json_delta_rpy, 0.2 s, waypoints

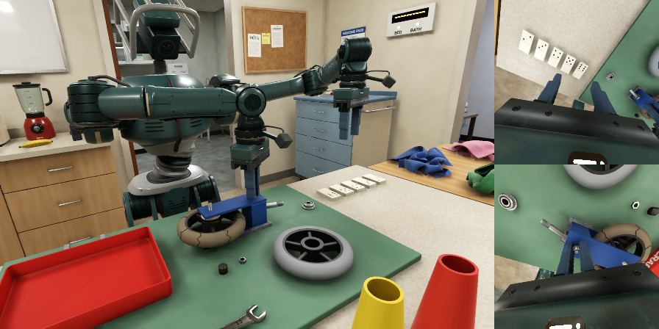R 461 74 98, 0 0 -100, 59 -81 0, 12. L 463 385 194, 0 0 -100, 27 -96 0, 56. Base. Camera 970 -215 360, -83 46 -31, 49 87 -5

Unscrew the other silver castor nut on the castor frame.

{"right": {"position": {"x": -0.1, "y": 0.6, "z": 0.3}, "rotation": {"roll": 0.0, "pitch": 0.0, "yaw": -0.1}, "grip": 0.06}, "left": {"position": {"x": 0.0, "y": -0.1, "z": 0.3}, "rotation": {"roll": 0.1, "pitch": 0.4, "yaw": 0.4}}, "base": {"forward": 0.1, "left": 0.4, "turn_left": 0.0}}
